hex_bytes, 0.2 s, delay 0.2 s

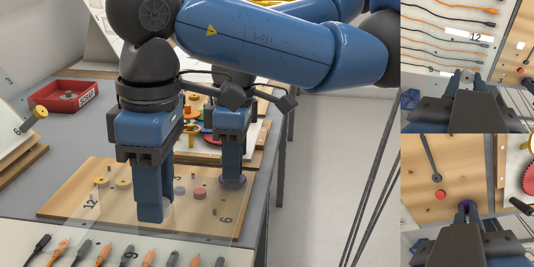R 48 405 761, 0 100 0, 23 0 97, 13. L -56 312 510, 0 100 0, 22 0 97, 33. Base. Camera 440, -1 40 91, 100 1 0

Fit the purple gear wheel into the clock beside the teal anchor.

80280471B800800800FFF800800800800800800FFF800800800
